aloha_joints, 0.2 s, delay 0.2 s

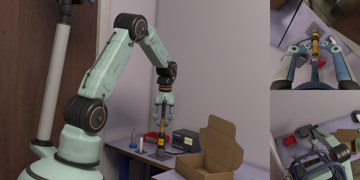R joints -20 20 99 -4 52 -90, 448 168 163, 0 0 -100, -39 92 0, 17, tips 0 -15 147, 14 8 147, -16 9 147. Torso joints 241. Base. Camera -690 -1282 633, 55 82 -17, 83 -55 6
[-0.355, 0.344, 1.728, -0.075, 0.916, -1.575, 0.12, 0.000, -0.015, 0.147, 0.014, 0.008, 0.147, -0.016, 0.009, 0.147, 0.241, 0.000, 0.000, 0.000]

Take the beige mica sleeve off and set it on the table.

[-0.357, 0.319, 1.712, -0.073, 0.956, -1.577, 0.00, 0.000, -0.012, 0.145, 0.009, 0.005, 0.144, -0.011, 0.007, 0.145, 0.241, 0.000, 0.000, 0.000]
